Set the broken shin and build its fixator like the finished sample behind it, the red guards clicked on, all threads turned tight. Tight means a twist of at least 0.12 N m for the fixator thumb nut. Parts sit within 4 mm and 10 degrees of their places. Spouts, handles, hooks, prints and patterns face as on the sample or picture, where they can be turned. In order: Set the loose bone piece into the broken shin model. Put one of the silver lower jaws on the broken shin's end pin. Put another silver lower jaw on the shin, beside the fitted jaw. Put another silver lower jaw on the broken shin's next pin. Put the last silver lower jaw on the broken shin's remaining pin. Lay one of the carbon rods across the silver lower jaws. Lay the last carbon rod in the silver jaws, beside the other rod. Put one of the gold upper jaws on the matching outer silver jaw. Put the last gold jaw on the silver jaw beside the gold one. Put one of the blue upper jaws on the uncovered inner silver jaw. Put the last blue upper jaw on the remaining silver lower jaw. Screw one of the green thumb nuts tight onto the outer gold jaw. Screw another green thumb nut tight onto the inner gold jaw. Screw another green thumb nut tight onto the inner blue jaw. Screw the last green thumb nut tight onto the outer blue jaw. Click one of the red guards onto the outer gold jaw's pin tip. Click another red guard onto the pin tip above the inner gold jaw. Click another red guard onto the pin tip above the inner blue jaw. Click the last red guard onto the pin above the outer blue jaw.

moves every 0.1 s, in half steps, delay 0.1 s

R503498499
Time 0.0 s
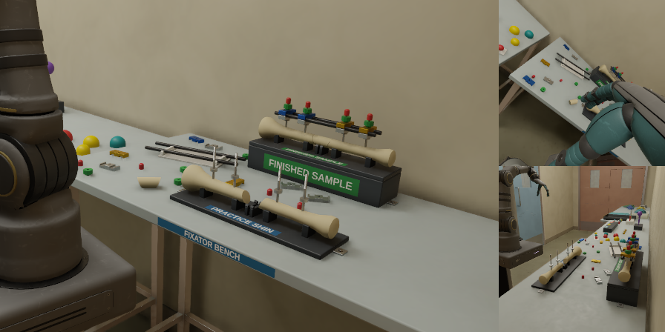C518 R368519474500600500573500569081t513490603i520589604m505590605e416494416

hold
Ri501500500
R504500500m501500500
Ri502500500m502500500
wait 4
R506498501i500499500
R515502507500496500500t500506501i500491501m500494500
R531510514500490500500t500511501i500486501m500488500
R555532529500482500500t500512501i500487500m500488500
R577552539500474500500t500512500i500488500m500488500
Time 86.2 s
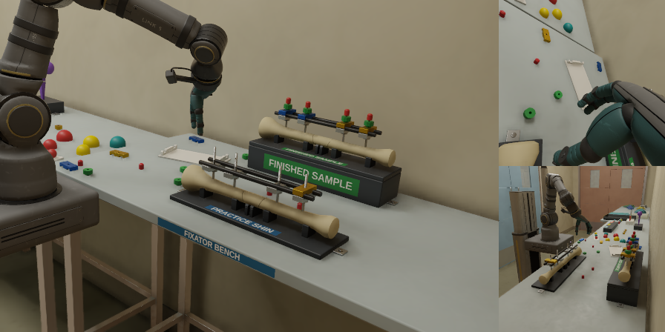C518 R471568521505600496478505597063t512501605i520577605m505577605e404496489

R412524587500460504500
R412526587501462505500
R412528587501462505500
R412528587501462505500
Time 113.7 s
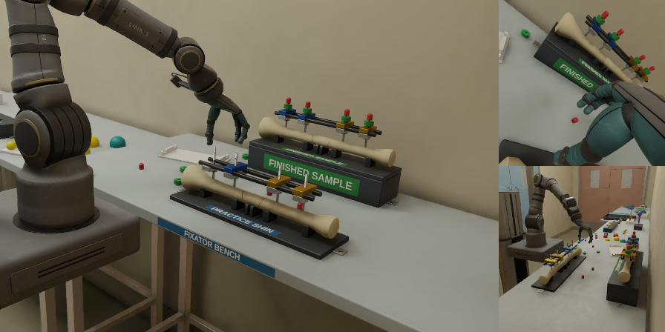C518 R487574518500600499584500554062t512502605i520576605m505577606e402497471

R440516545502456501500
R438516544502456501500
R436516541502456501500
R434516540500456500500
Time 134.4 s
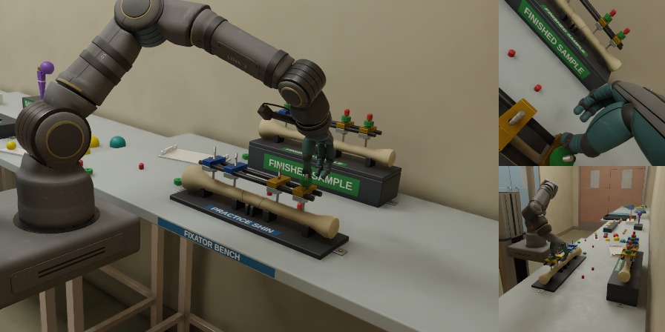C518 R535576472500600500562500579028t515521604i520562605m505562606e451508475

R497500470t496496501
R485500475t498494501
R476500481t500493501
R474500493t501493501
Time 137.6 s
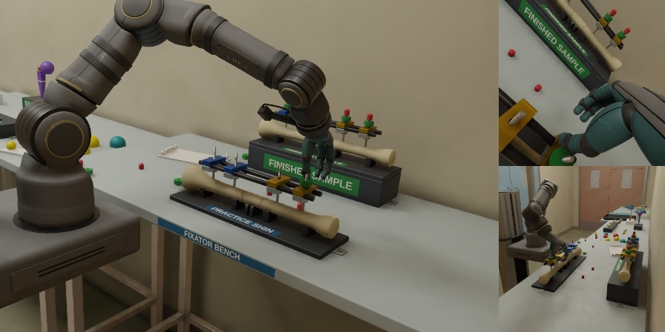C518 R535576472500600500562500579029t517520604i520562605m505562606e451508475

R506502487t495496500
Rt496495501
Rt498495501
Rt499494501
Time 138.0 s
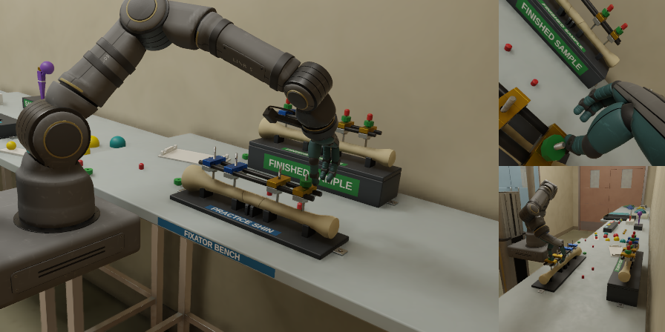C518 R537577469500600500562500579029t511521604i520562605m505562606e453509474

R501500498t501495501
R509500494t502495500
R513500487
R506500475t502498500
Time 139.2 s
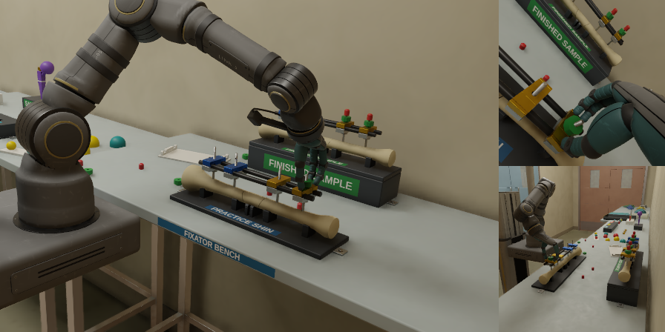C518 R530577464500600500560500580030t513518604i520561605m505561605e449506472

R502500501500430500500t500499500i500499500m500501500
R501500498500416500500i500501500m500501500
R500500500499416502500t500500501i500498500m500498500
R500500500499434502500t500503500i500496500m500496500e548542487
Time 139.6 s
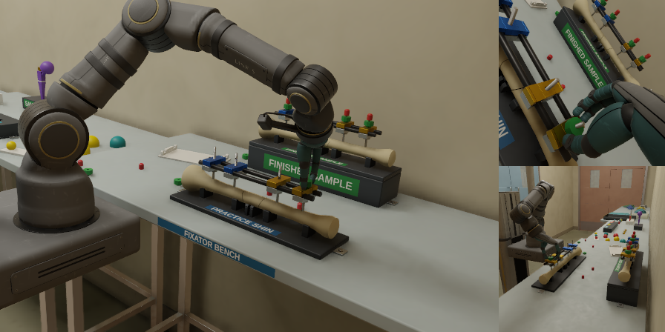C518 R530577464501600500526500597027t513520604i520560605m505560605e457511469

R500500500500454500500t500504500m500495500
R500500500502476501500t500505500i500495500m500496500
Ri500496500m500495500
Rt500498500i500495500m500495500
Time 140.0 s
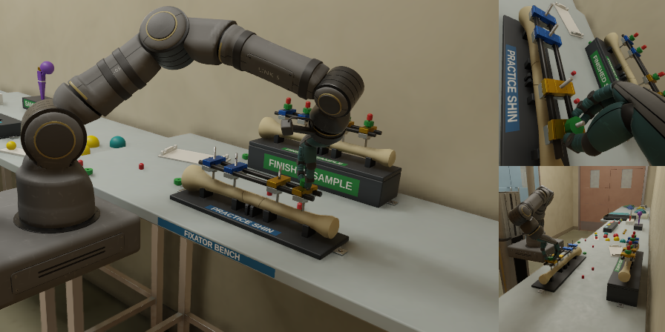C518 R530577464500600500492500600020t513523604i520555605m505555605e464517467

Rt500504499i500498499m500499499
Rt501515496i499494498m500495498
Rt502525491i498490496m500491495
Rt503526490i498488496m499489495
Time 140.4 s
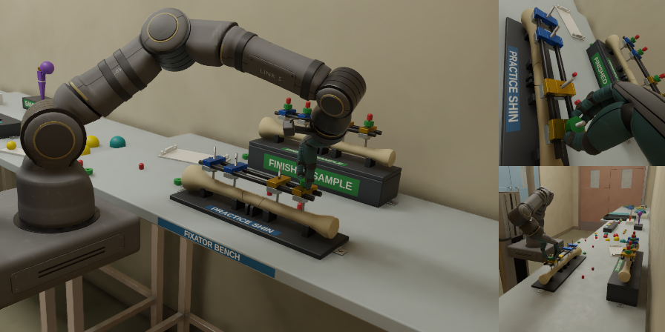C518 R530577464500600500491500600016t513525604i520553605m505553605e464517467

Rt503522491
Rt503517494i499491497m500492497
hold
hold
R499498502498516499500
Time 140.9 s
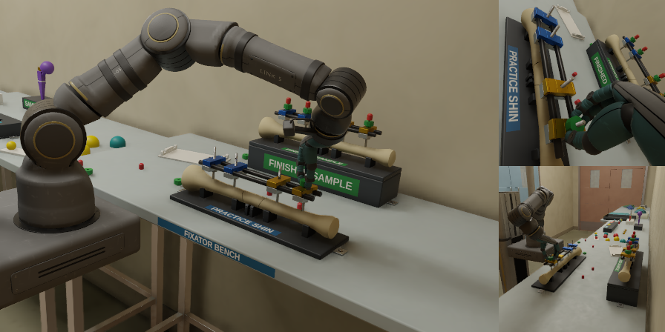C518 R530577464500600500492500600015t513525604i520553605m505552605e464517467

R499498502498536499500t503520493i498489497m499491497
R499498502500566500500t503519494i498490497m499492497
R501498503500592500500t503521492m499491496
R501498503500612500500t503523491i498488496m500490496e419444533
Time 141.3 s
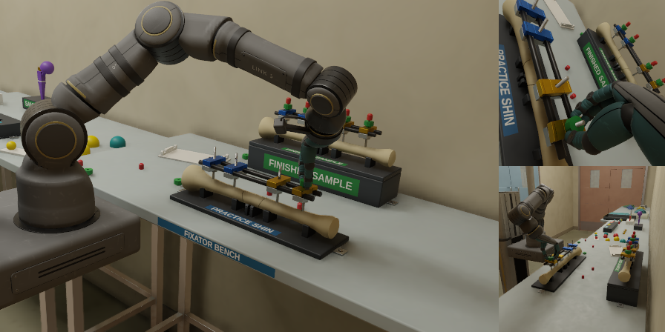C518 R530577464500600500511500599015t513525604i520553605m505552605e460513469

R499498502500620500500t503526489i498487495m500489495
R499500502500622500500
R499500502500622500500t504526489m499490495e412470541
R499500502498622499500
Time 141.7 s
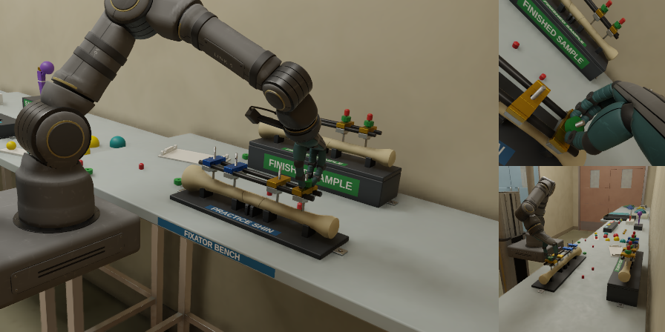C518 R530577464499600500574500567014t512525604i521552605m506552605e445504474

R501502503497622501500e446530605
R501500503498622499500
R502498504498622499500
R502498504498624499500e502650644
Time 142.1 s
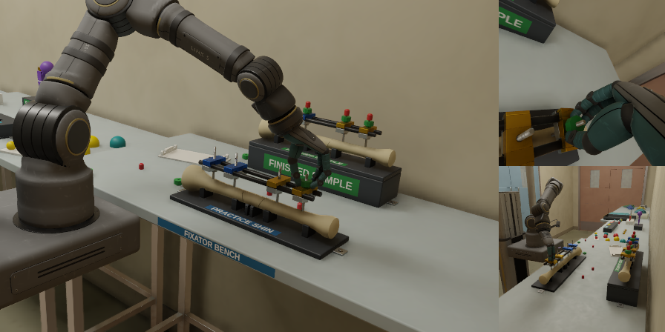C518 R529577464499600501600501497014t512526604i521553605m505552605e434507489

R503498502498624499500
R503498502498622499500
R503498502497614501500
R503498499497592501500t508525490m499488495e555580505
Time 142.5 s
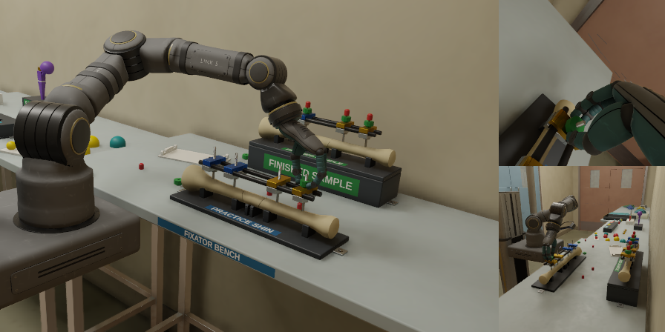C518 R529577464500600501570501428014t510526604i521552605m505553605e437532510

R503500499497566501500
R501498498497536501500
hold
Rt510525490m499487494
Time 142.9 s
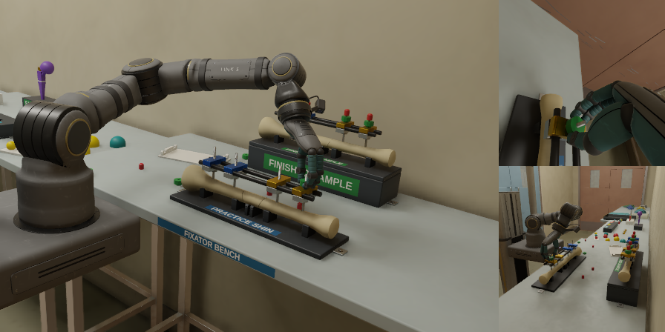C518 R529577464500600500531500405014t509526604i521552605m505553605e444543511

R501500498500502500500
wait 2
R500498500t506520493i498491497m500490496
Rt502507498i499497499m500497499
Rt500499500i500501500m500501500
Ri500501500m500501500
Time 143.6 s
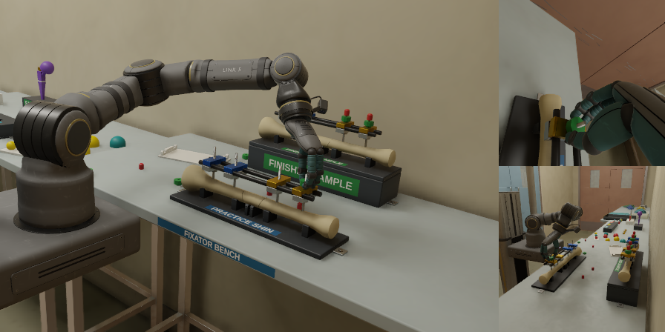C518 R530577464500600500529500404016t511524604i521552605m504554605e445543510

Rt501499500i500502500m500501500
Rt501498500i500502500m500502500
Rt501494500i500506500m500506500
Rt501495500
Ri499504500m501503500
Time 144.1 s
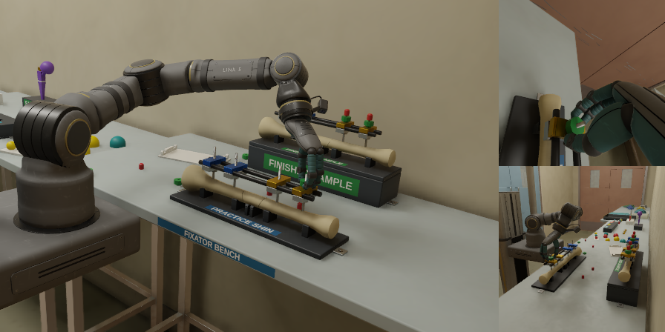C518 R530577464500600500529500404023t512521604i521556605m504557605e445543510

Rt501499500
hold
Ri500501500
R501500498500498500500
R501500498500486500500
R500500500500466500500
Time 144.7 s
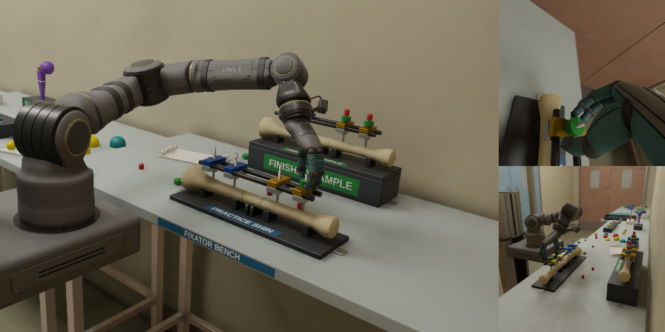C518 R530577464500600500529500404030t513518604i520560605m505561605e445543510

R500500500500436500500
R500498500500408500500e447430498
R500498500500390500500
R500500500500384500500
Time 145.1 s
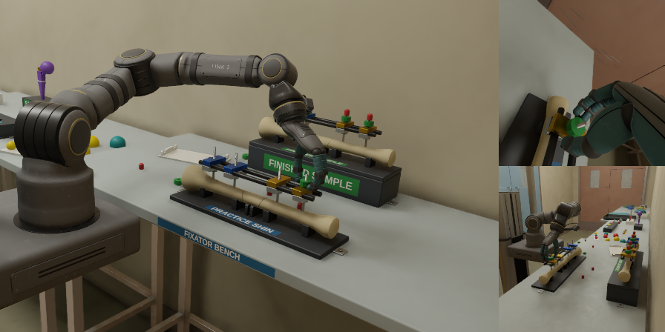C518 R530577464500600500560500420030t513518604i520560605m505561605e439536511

R500500500500382500500e474352400
R499502497500380500500
R499500497500382500500e512386348
R501496498499388497500t500503500m500497500
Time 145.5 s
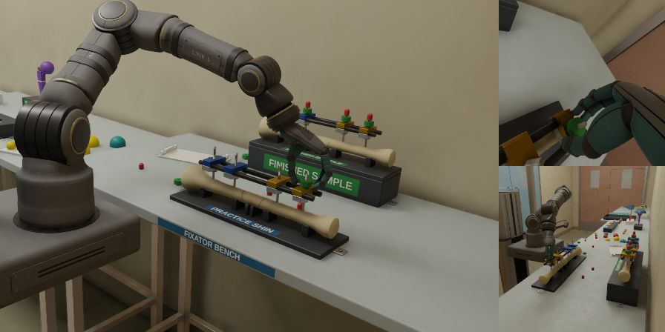C518 R529577464499600500598501481030t513518604i520561605m505561605e434511495

R502494504499410497500t500505500i501500500m500495500
R501494505501434498500t498500500i501500500m500495500
R500496504501464498500i501500500m500494500
Rm500494500
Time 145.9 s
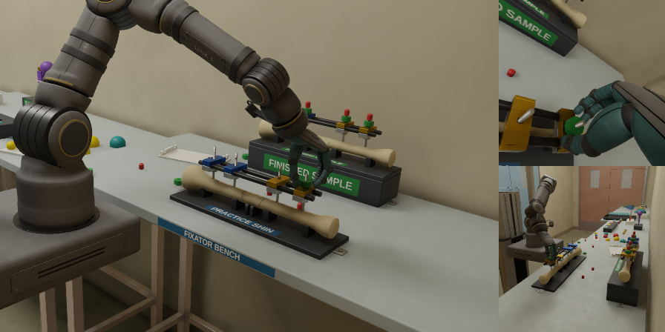C518 R530577464500600500592500539028t513519605i520563605m505556606e438501476

R500500500500496500500m500494500
Rt500505500i500498500m500497499
Rt501516497i499492499m500493496
Rt502524492i499488497m499489493
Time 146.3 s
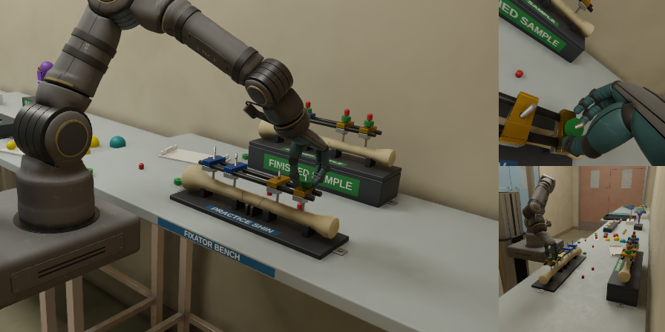C518 R530577464500600500589500545027t513519605i520563605m505553606e439501475

Rt502523491i499489497m499488493
Rt502520493i499492498m499486494
Rt501514496i500497500m500487496
R502498501500502500500t501515495m500487495
R502500501500516500500t500515495
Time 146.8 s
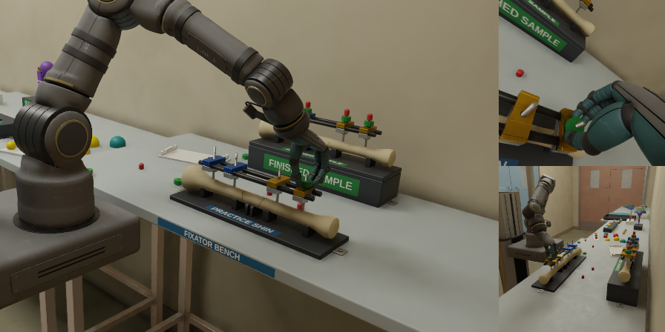C518 R530577464500600500589500545016t513525604i519553604m505552605e439501475

R502500501500536500500e482504526
R500502500499570502500
R500502500499596502500e470544608
R499500502500614500500t503517494i499497499
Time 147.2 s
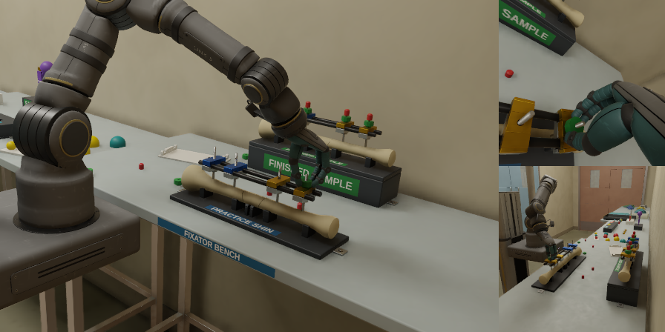C518 R530577464500600500597500526016t512525604i520553604m506552606e436502479

R502498501498614499500t505519494i499495499m498486494
R502498501498596499500t507521492i499494498m498484493
R502498501498568499500t508522492m498484492
R500500500498538499500t509522491
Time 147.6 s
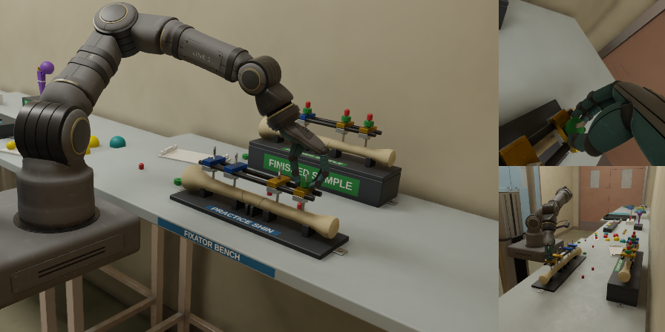C518 R530577464500600500592500460014t508525603i520553604m506552606e433519503

Rt511522491m498483492
hold
hold
Rt509516495i499496499m500488495
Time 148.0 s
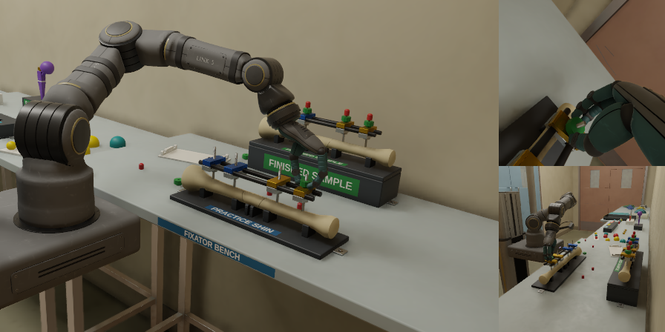C518 R530577464500600500584499446013t508526603i520552604m505552606e434525507

Rt503506499i500498500m500496499
R502500501502502501500t500499500i500501500m500501500
Rt500499500i500501500m500501500
R500500500t501499500i500502500m500502500
